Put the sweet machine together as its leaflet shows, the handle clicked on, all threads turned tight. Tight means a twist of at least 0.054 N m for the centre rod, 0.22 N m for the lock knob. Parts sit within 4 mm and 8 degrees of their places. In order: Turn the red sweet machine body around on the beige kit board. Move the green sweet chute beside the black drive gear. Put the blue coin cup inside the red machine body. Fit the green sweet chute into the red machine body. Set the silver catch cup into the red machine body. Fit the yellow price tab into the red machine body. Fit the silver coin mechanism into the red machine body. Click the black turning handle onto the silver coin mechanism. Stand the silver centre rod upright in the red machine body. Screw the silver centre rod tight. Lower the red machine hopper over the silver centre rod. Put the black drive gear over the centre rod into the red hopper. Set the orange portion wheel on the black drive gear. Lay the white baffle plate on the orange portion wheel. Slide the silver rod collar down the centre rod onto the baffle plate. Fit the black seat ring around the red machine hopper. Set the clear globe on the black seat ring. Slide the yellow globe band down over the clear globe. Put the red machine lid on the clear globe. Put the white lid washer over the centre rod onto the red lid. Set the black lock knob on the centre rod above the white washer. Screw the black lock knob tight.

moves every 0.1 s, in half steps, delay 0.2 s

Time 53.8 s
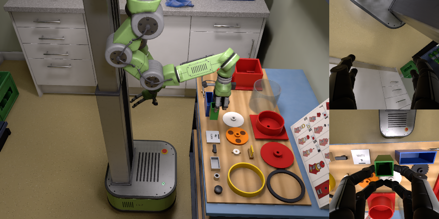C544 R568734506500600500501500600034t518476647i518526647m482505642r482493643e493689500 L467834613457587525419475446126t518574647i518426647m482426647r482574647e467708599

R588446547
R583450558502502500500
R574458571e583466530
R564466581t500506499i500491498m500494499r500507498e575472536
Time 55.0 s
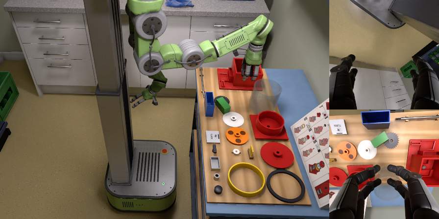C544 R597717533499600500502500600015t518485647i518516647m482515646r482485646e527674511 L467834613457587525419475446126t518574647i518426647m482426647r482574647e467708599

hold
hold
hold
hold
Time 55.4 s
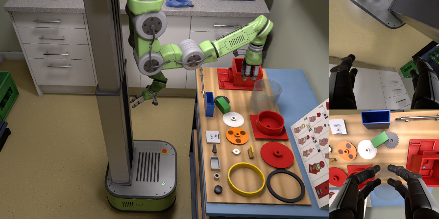C544 R597717533499600500502500600015t518485647i518516647m482515646r482485646e527674511 L468834613457587525419475446126t518574647i518426647m482426647r482574647e467708599

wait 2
R486504503500478500500t500501500i500499500r500501500
R475510508500456500500r500500501
R469514510500446500500
R469514508500446500500
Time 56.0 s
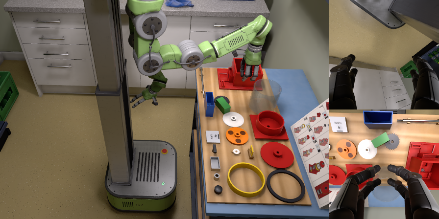C544 R595718534499600500487499599014t518485647i518515647m482515646r482485647e525676511 L468834613457587525419475446126t518574647i518426647m482426647r482574647e467708599

R469512508500446500500r500500499e474514498
R469512508500444500500e474514498
R471512508500446500500e476514498
R471516508500446500500e476512498
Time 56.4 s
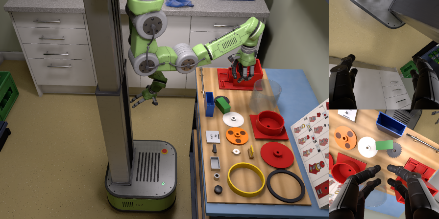C544 R589721536499600500449500586013t518485647i518515647m482515646r482485646e519679511 L468834613457587525419475446126t518574647i518426647m482426647r482574647e467708599

R471514510500446500500e476510498
R469512510500446500500
R471512508500446500500
R471514508500446500500e476512496
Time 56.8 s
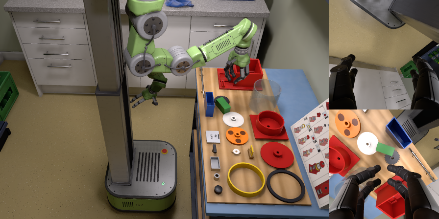C544 R582724539500600500417500555013t518485647i518515647m482515646r482485646e514682510 L468834613457587525419475446126t518574647i518426647m482426647r482574647e467708599

R471514508500446500500
R471514510500446500500
R469514510500446500500
R471512508500450500500
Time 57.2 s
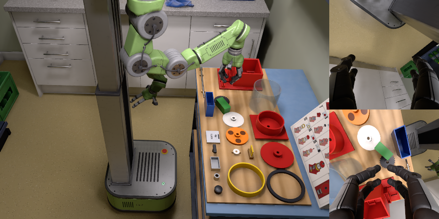C544 R577727540500600499403500523013t518485647i518515647m482515646r482485646e509685510 L468834613457587525419475446126t518574647i518426647m482426647r482574647e467708599

R482508503500468502500
hold
hold
B499499500
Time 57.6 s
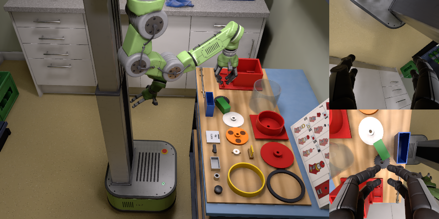C544 R573729542500600499400500499013t518485647i518515647m482515646r482485646e507687509 L467834613457587525419475446126t518574647i518426647m482426647r482574647e467708599

B492495499
B479487498
B466478497
R485494493502500498500 B460474497
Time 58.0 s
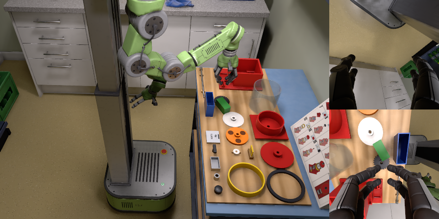C544 R571730540499600499400499500013t518485647i518515647m482515646r482485646e503687507 L465835611456587524419474447126t518574647i518426647m482426647r482574647e464708597

B463476497
B473483497
R508502505 B488492499
hold
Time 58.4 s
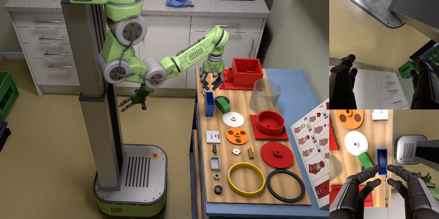C544 R552728527501600500400501501013t518486647i518515647m482515646r482485646e487687497 L448834601458587526419476447126t518574647i518426647m482426647r482574647e449708588

hold
hold
hold
hold
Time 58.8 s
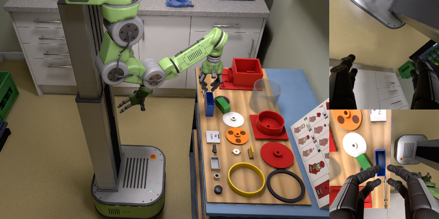C544 R556729530499600499400499501013t518486647i518515647m482515646r482485646e488687497 L451835602457587525419474447126t518574647i518426647m482426647r482574647e449708587

hold
hold
hold
hold
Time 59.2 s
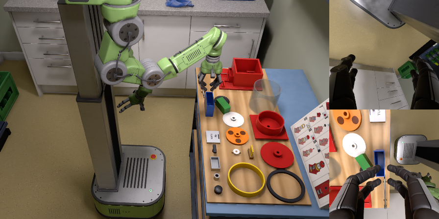C544 R553728528500600500400500501013t518486647i518515647m482515646r482485646e487687497 L448834601457587525419475447126t518574647i518426647m482426647r482574647e449708587

hold
R502506500
R498512498
R498514498
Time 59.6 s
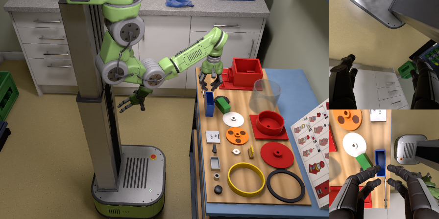C544 R554729529499600500400499501013t518486647i518515647m482515646r482485646e487688497 L449835601457587525419475447126t518574647i518426647m482426647r482574647e449708587

R498510500
R500508500
R500508500
R500506500
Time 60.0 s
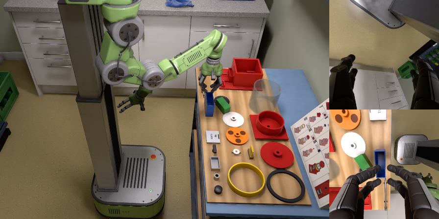C544 R554732529500600500400500501013t518486647i518515647m482515646r482485646e487689497 L449834601457587525419475447126t518574647i518426647m482426647r482574647e449708587

R498504500
R498504498
hold
hold
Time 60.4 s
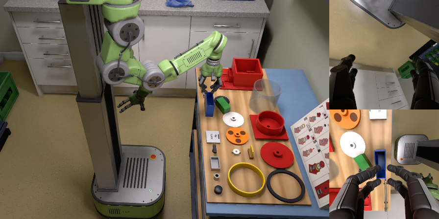C544 R554733529500600500400500501013t518486647i518515647m482515646r482485646e487690497 L449834601457587525419475447126t518574647i518426647m482426647r482574647e449708587

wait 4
R498500498
hold
R498500498
hold
hold
R496520498
R492542497
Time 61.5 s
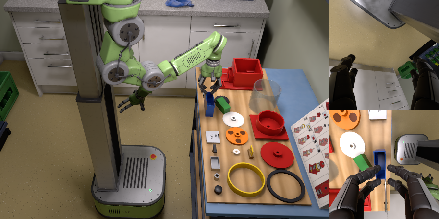C544 R554734529500600500400500501013t518486647i518515647m482515646r482485646e487690497 L449834601457587525419475447126t518574647i518426647m482426647r482574647e449708587

R492552497
R494550499
R498544498
R498532498
